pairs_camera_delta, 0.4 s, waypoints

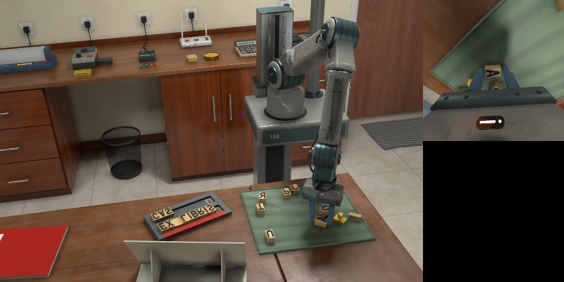R 335 235 1380, 6 87 49, -90 -17 40, 44. Base. Camera 928, -5 -87 -49

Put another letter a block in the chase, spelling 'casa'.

position x=+0 y=+4 z=+2 rotation rx=-0.1 ry=+0.0 rz=+0.0 grip=-17 | base forward=+0 left=+0 turn_left=+0.0
